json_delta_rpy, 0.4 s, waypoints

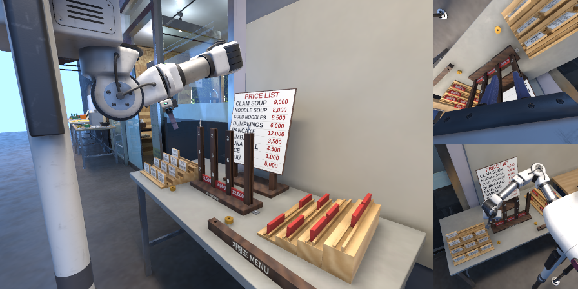R 535 318 306, 29 -12 -95, 41 91 1, 31. Base. Camera 131 -537 391, 59 79 -18, 80 -60 -1

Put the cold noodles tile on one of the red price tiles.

{"arm": {"position": {"x": -48.0, "y": 114.1, "z": -22.4}, "rotation": {"roll": -2.5, "pitch": -6.6, "yaw": 25.6}}}
